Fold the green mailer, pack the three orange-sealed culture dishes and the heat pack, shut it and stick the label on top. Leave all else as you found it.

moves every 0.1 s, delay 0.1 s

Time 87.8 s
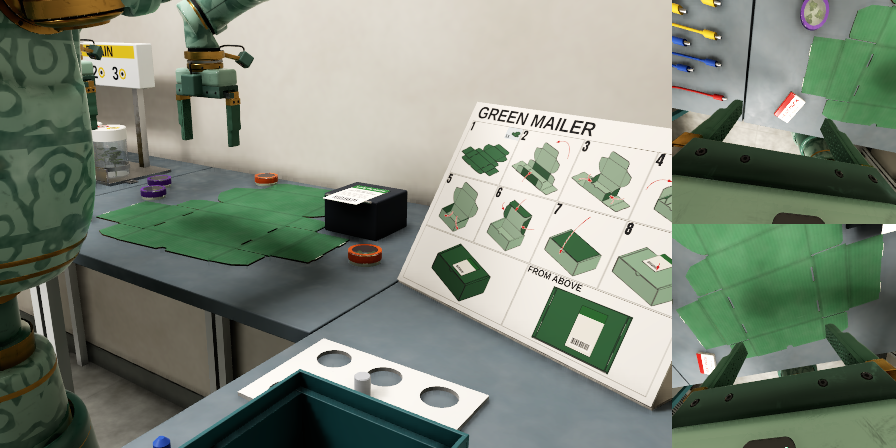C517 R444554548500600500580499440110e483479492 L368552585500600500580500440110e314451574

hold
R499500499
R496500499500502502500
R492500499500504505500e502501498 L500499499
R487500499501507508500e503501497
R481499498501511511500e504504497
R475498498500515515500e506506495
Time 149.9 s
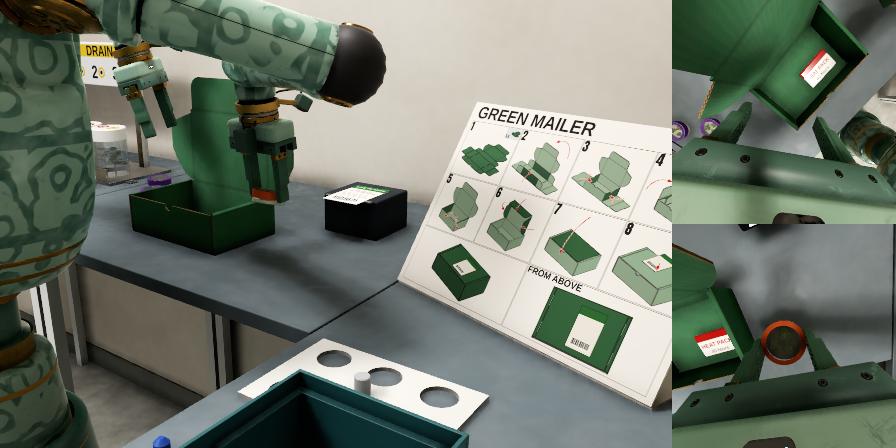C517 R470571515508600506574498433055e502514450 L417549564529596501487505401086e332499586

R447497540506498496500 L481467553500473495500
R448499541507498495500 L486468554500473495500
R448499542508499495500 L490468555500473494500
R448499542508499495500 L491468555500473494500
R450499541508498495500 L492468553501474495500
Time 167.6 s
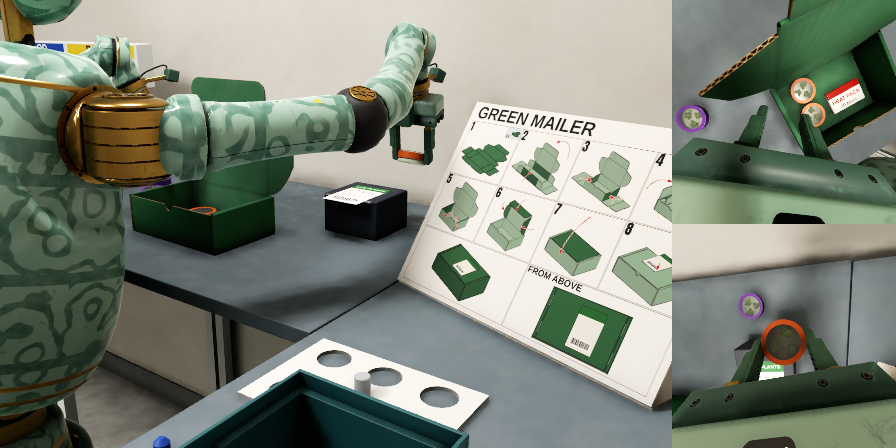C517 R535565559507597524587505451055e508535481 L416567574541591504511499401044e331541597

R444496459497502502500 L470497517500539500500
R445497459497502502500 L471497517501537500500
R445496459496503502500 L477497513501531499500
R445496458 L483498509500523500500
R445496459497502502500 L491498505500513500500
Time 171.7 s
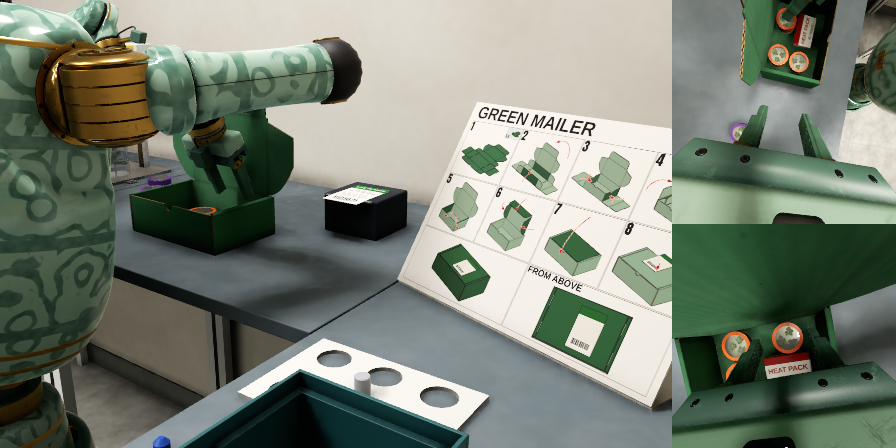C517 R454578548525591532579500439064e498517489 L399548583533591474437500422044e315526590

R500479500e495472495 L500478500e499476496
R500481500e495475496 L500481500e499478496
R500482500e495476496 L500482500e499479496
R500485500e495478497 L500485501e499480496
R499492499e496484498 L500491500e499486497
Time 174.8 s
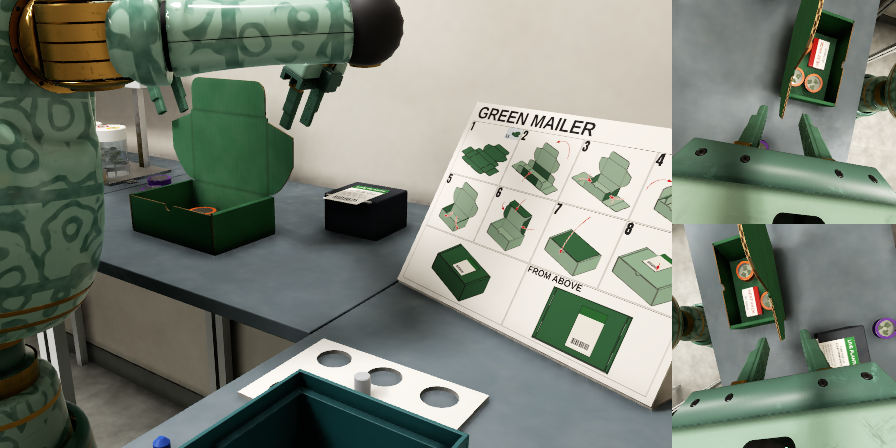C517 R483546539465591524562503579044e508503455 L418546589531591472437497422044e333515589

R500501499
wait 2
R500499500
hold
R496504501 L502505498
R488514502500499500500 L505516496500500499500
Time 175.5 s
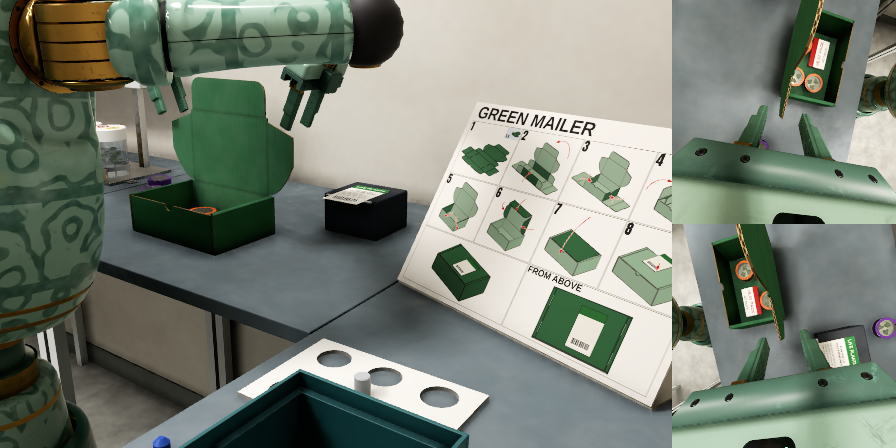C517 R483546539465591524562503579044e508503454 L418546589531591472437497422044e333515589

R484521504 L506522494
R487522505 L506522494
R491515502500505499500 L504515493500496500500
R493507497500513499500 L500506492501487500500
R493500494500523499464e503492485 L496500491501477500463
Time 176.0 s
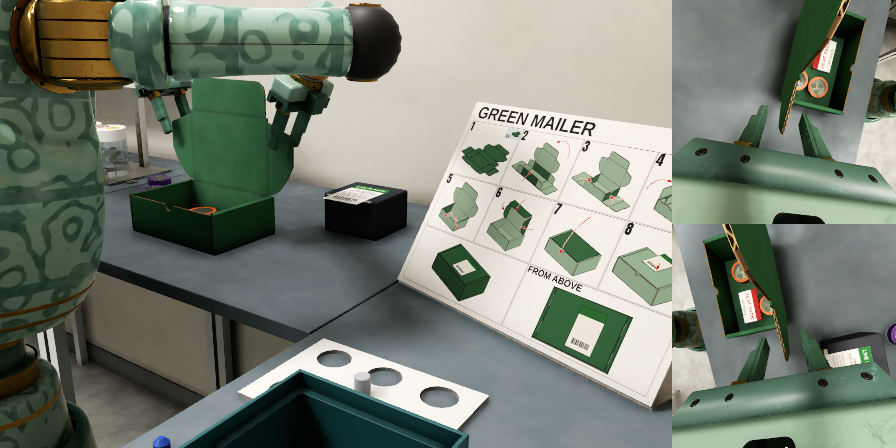C517 R477555541467591525565503576044e508507457 L421555587533590473441497419044e334521588

R490498493500530500500e503488484 L495499489500470501500
R489499493500534500500 L495499488500466501500
R488500494500536499500 L497499488501464501500
R487499496500536499497 L499499487501464501500
R486498498500536500500 L501499486500464501500
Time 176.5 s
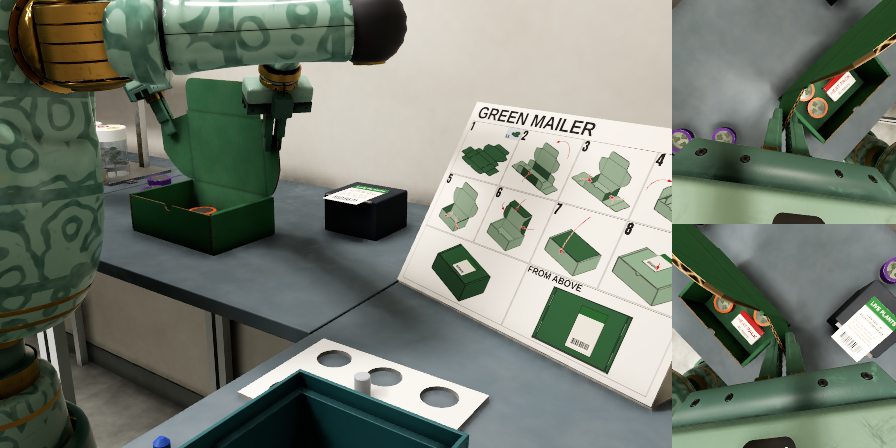C517 R471555538488591539596501527004e509502451 L419555581541591497496498400006e326519588

R486499500499536501506 L502500487500464501503
R485499502499536501500 L505499487500464501500
R485500504500536500500 L507499487501464501500
R485500506500536500500 L509499487501464501500
R485499509499532500505 L512499488501468500504
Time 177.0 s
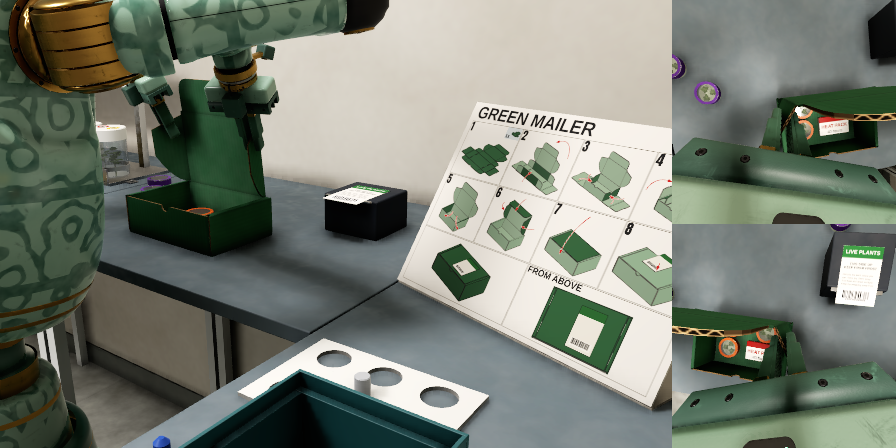C517 R464555538515591538593500462009e505493464 L421555574533592523559499419009e335512589

R484499513499523500500 L516499489500477500500e538488496
R490499508500508500507 L510499493500492500507e520497497
R500499497501491501500 L498499499499509500500e491508501
R509499490501478501506 L489499505499523500507
R513499489500469501500 L487499509499531499500
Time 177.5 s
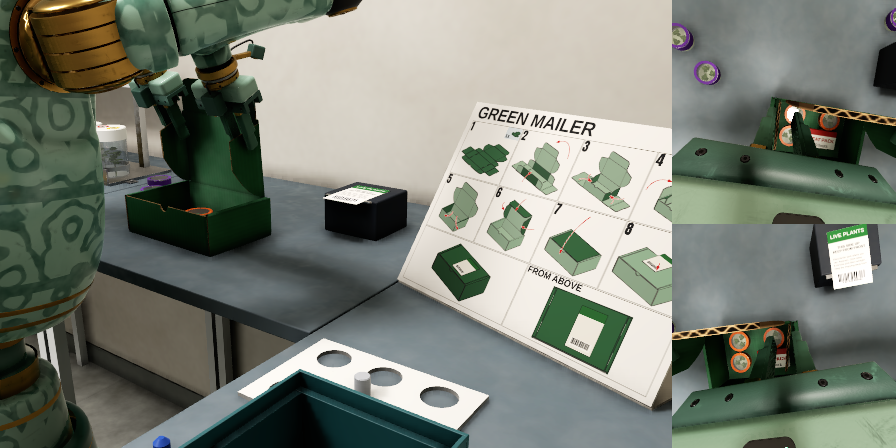C517 R461555540521591534585500447030e499488475 L424555572528592528571500430030e346508589

R515495490500465501500 L487495512499535499500
R517487489500464501500 L485487514499536499500
R518482489501464501506 L486482514499536499506
R517481492502465501500 L489481514499536498500
R516487498503465501516 L495486514499535497516
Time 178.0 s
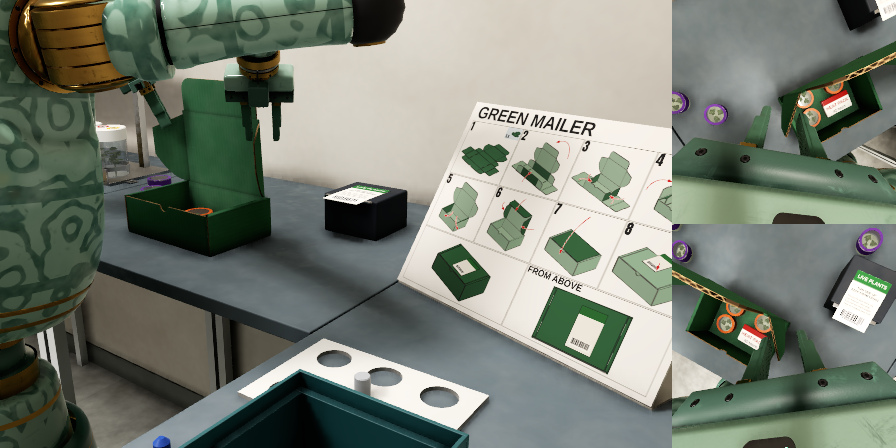C517 R470549535494591541600502509036e508497452 L416549578541591504515498401036e326514588

R514495504504464502500 L501495515499535495500
R513501508504464503500 L504501515498535494500
R512503509505465503500 L505503514498535494500
R510502507505470503500 L505502512499531494500
R508501505504477502500 L504501508499523496500
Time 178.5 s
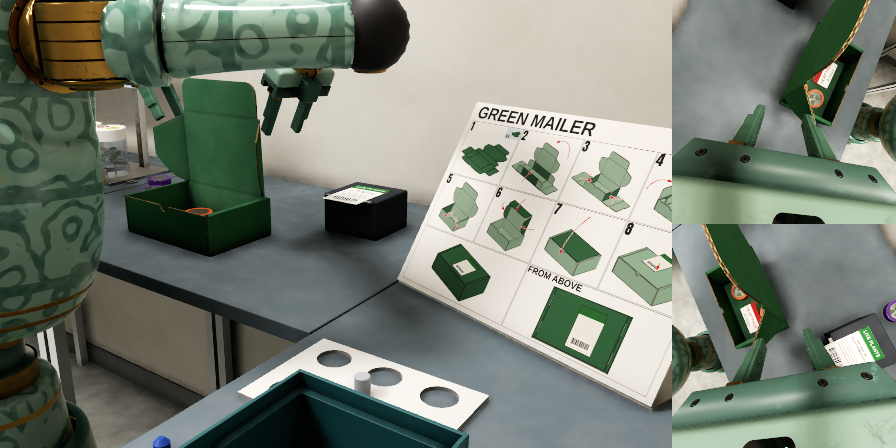C517 R477548538465587534574504567052e510504447 L417548586542587473452496412052e325519588

R504500503503485501500 L502500504500514497500
R501500501 L501500502500506499500
hold
R500500500500500499500 L499500500501500500500
hold
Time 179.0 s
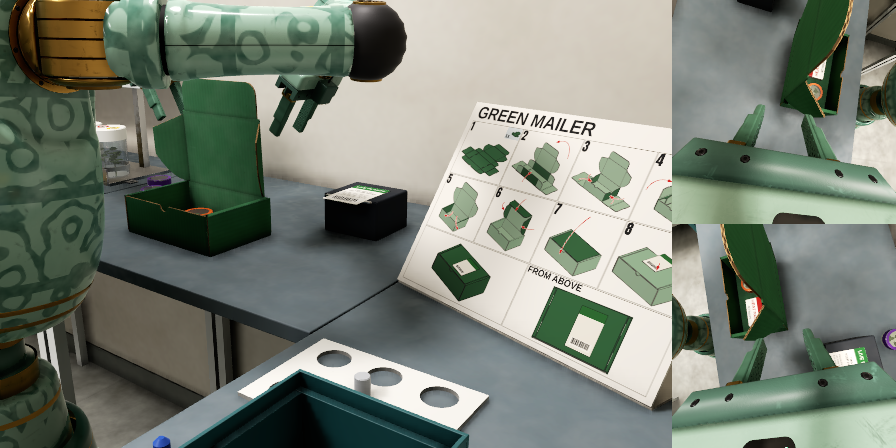C517 R479548539457585530561503579052e509507451 L418548588539585465437497422052e330520588

hold
L500499499
R499501498 L500501498
R494509495502501499500 L497510493502500499500
R488518494504502498500 L496518488503500497500
R481519499505502500500 L502518482501500495500
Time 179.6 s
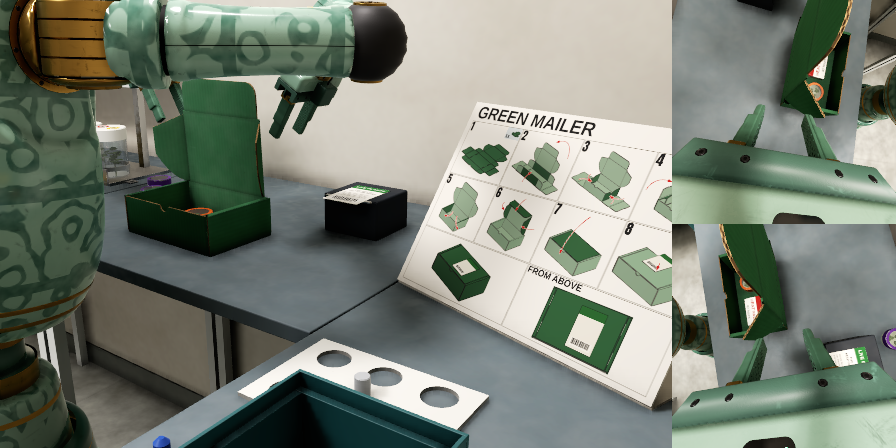C517 R478550538458586531561501579052e509508450 L418550587540586467437499422052e328521588

R476515506506501503500 L510514479497500494500
R474509510508500508500 L516508477493500491500
R473504511510499512493e498516499 L518504476490500487493
R475501515512499515500e498518498 L520501478488501485500
R478499519513500516474 L523500482487501484473
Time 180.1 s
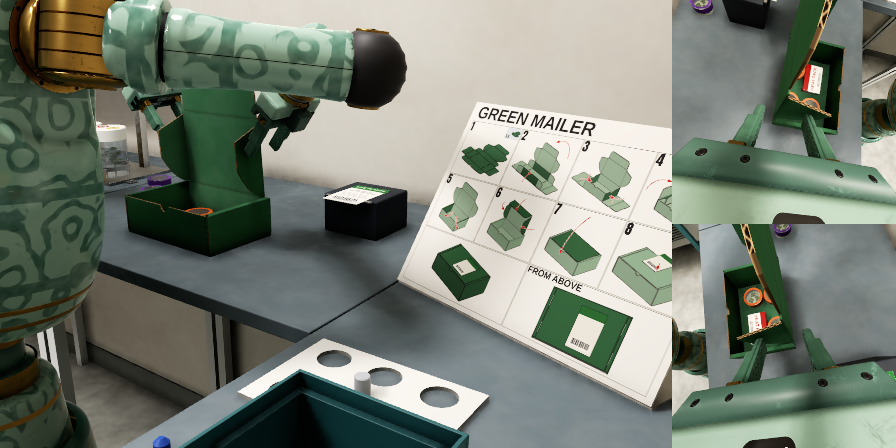C517 R466557541451577542563497578048e509515448 L423557576552576461437502422048e326531585

R484500520512500515500 L523501489488500486500
R491500516509500511490 L519500493491500489489
R502500499500500499488 L503499499499499498500
R514499481490500488538 L486499505507499508540
R527497471487501483500 L474499513512499513500
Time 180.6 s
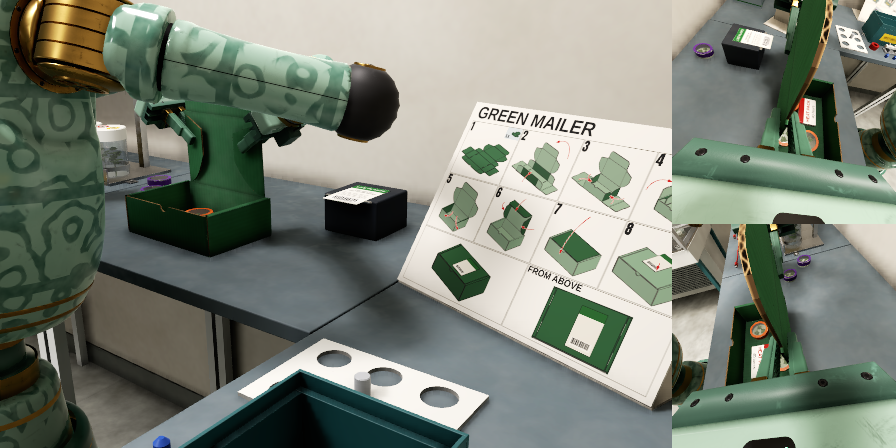C517 R460557548438559552563497578012e507523449 L432557571564558450437502422012e328540581

R533493470486501482540 L469499517512500514500
R525478484483501478540 L468504514510500511500
R512462503481501473540 L467510506509500507460
R493464522482502472520 L467518492508500504460
R479476535483502475500 L471524479508499502460
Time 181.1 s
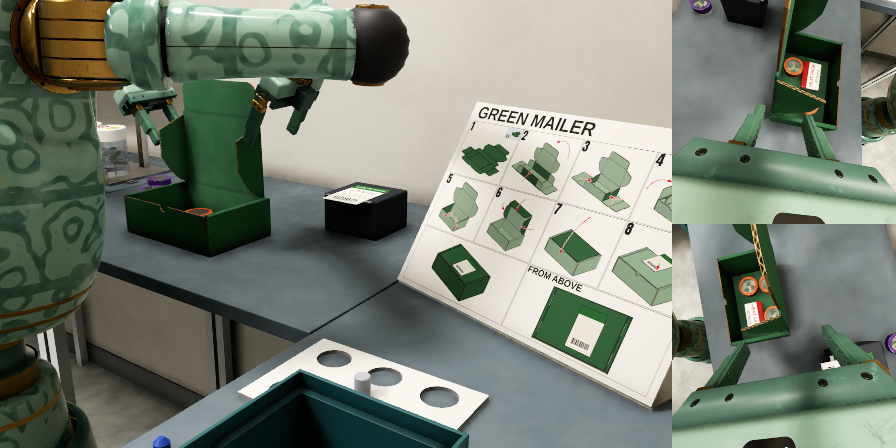C517 R472548539467589532563496578102e509505453 L417559577551578464437505422051e319531584

R471488541485501480500e460459578 L483528472508499502480
R468495542488501484500 L494528471506500502500
R471499535492501488500 L500523475504500501500
R477500526494501491500 L502517482503500501500
R487499514 L502508490
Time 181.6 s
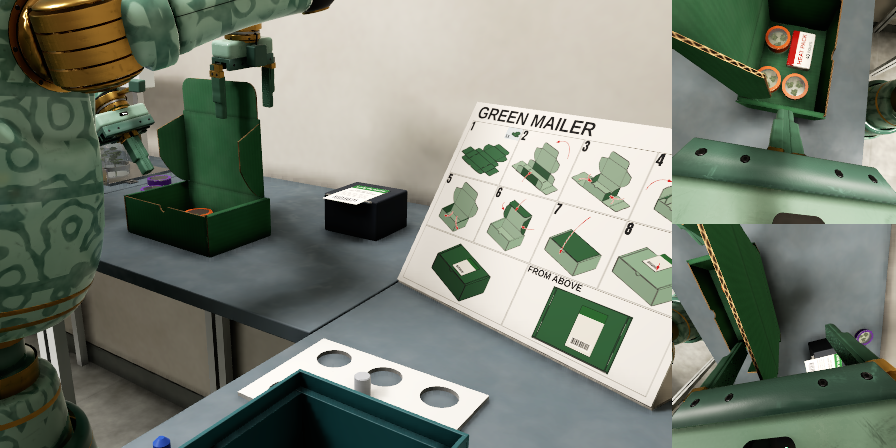C517 R458542559500600508563494578110e489486489 L409572565549583474438512423000e310535579

L501502496501500500500
hold
hold
R507505508501500499500 L499507498500501500500
R514510516502500498500 L498514497
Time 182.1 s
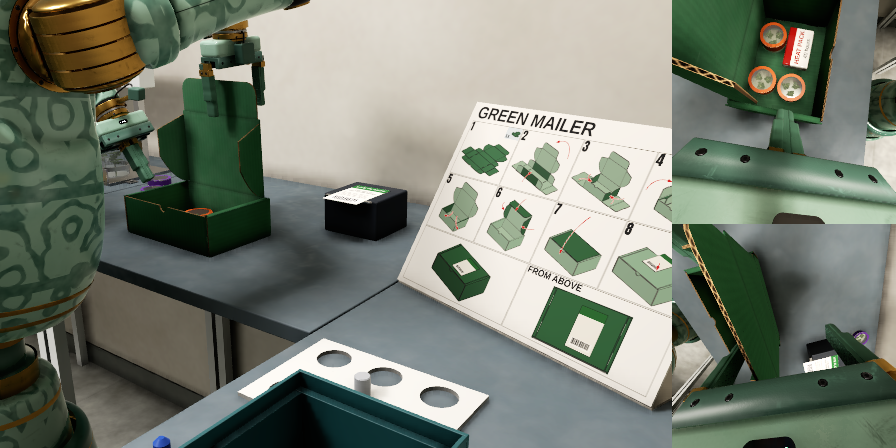C517 R455542563504600506563493578110e483485494 L410575562549584476438514423000e311536579

R515511517505500496500 L499516498
R511509513508500493500 L500513500
R504507504510500492500 L499510500
R497507496510500493500
R490509487507500494500
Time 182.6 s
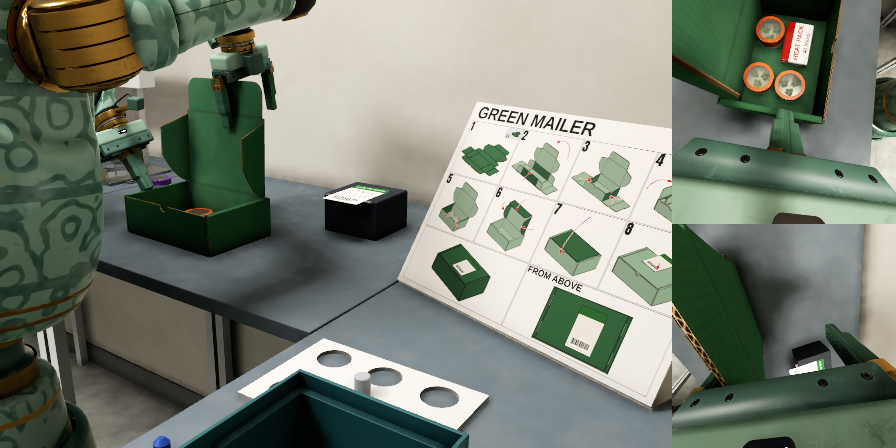C517 R460546569513598516561479576110e484489495 L409579561550583475438514423000e310539577

R485515480505500496500
R483523480506500496500
R487532483508500494500
R492533490511500492500
R496529494513500490500
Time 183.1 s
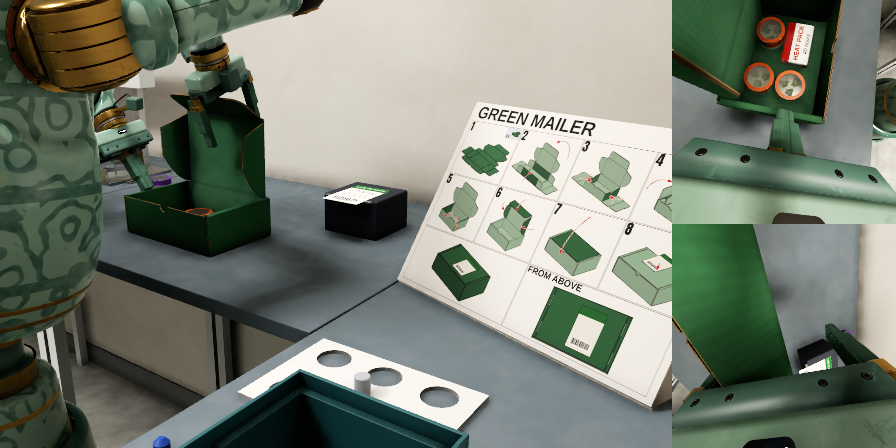C517 R453553560522594527559465573110e487488492 L409579561550583475438515423000e310539577

R500523500514500489500
R504516505513500489500
R505510507511500491500
R505506507509500494500
R503503505505499496500
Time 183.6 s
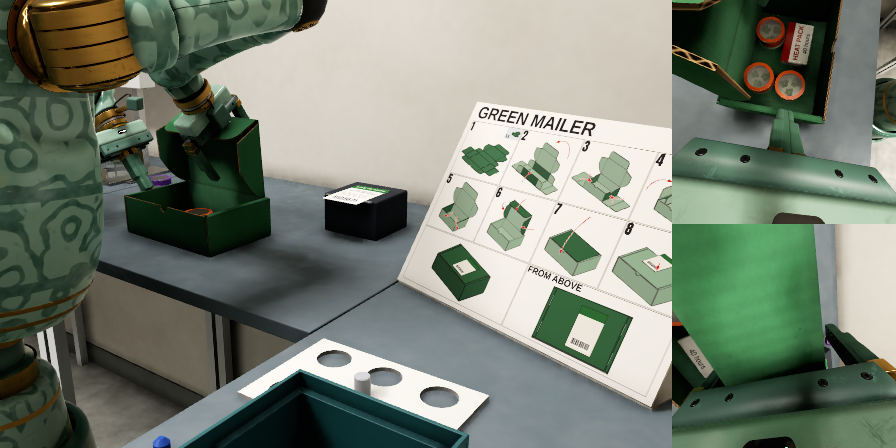C517 R453564560538580546551440562110e486493494 L409579561550583475438514423000e310539577

hold
R501501501
hold
R501501500500501501500
R499498499497500503500
R498495497493500506500
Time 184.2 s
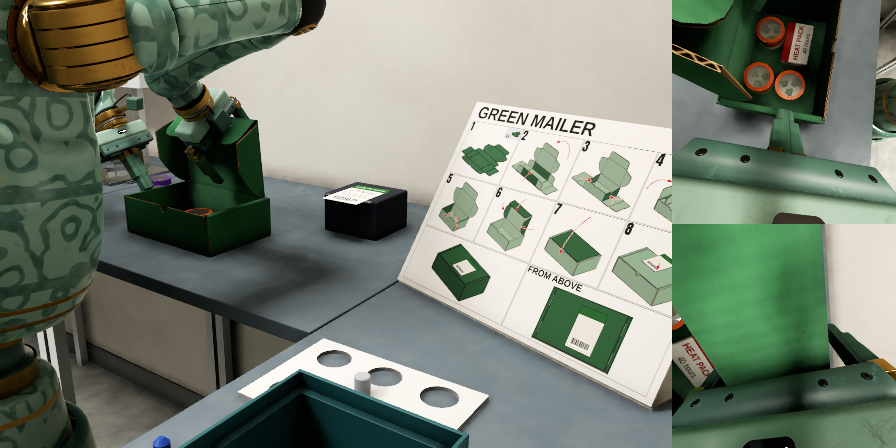C517 R454564561540577550548436560110e486494495 L409579561550583475438514423000e310539577

R497491495489500508500
R495488493487500510500
R496482494486500511500
R495478495486500511500
R488482494486500512500
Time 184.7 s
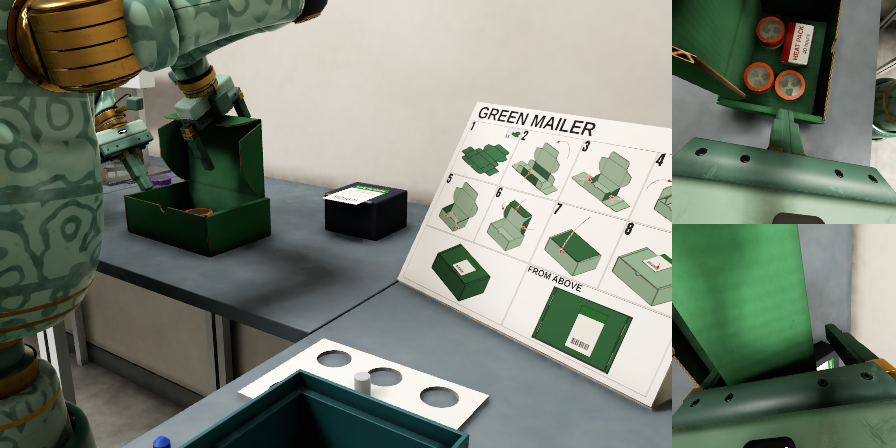C517 R452558557527590533557457570110e487489492 L409579561550583475438514423000e310539577

R480490491486500512500
R473498488486500511500
R469503485487500510500
R471503480488500510500
R474502475488500510500
